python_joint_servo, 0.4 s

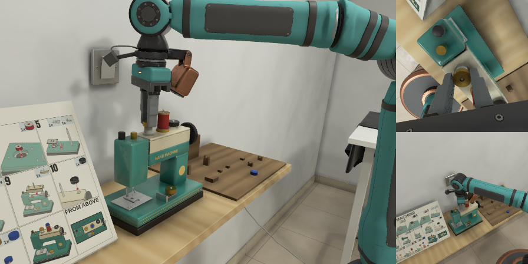R joints -37 -1 92 0 89 146, 527 354 224, 0 0 -100, 95 -32 0, 25. Base. Camera -20 846 405, 61 -75 -27, -76 -65 7
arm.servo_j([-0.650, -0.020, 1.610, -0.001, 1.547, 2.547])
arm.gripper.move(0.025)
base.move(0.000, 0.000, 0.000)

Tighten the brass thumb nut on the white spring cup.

arm.servo_j([-0.649, -0.019, 1.610, 0.000, 1.549, 1.748])
arm.gripper.move(0.040)
